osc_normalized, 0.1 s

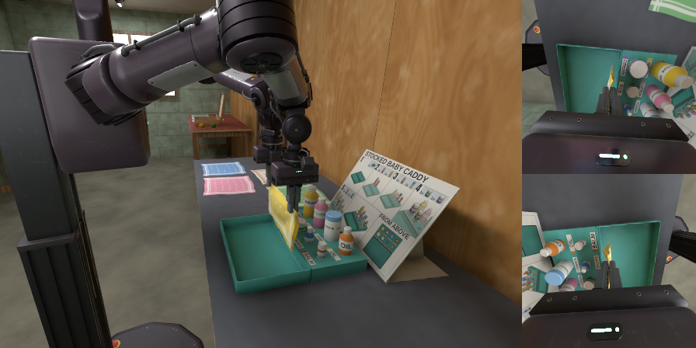R 455 -260 193, 0 0 -100, -98 18 0, 2. L 493 -67 192, 0 0 -100, 98 -18 0, 2. Base. Camera 105 -782 493, 42 85 -32, 90 -44 1

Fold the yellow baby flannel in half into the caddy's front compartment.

[0.000, 0.000, 0.000, 0.000, 0.000, 0.000, 0.95, 0.000, 0.000, 0.000, 0.000, 0.000, 0.000, 1.00, 0.000, 0.000, 0.000]
